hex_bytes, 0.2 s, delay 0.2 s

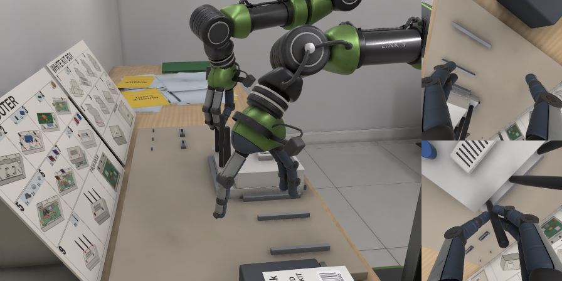R 16 322 898, -10 99 -13, -55 -16 -82, 4, tips 0 -11 145, 12 10 146, -12 10 146. L 70 327 558, 0 100 0, -86 0 -52, 122, tips 0 70 145, 12 -69 146, -12 -69 146. Base. Camera 435, -1 38 93, 100 1 0

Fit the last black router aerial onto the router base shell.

81480780380472FD35FFF800800800800800800800800800800800800800800800082800800800800800800800800800800800800
